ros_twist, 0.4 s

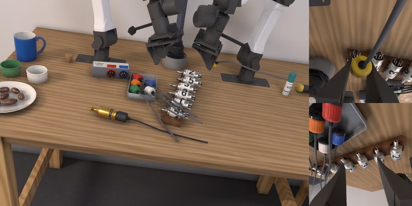R 200 -70 112, 15 41 -90, -93 38 1, 61. L 161 125 94, -9 -19 -98, 97 -24 -5, 31. Camera 1295 -109 637, -84 3 -55, -4 99 13

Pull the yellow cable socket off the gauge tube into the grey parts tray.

right_twist: {linear: {x: 0.174, y: -0.222, z: 0.005}, angular: {x: -0.10, y: 0.06, z: -0.44}}
right_gripper: {position: 0.075}
left_twist: {linear: {x: 0.059, y: -0.291, z: 0.001}, angular: {x: -0.31, y: -0.04, z: -0.97}}
left_gripper: {position: 0.026}
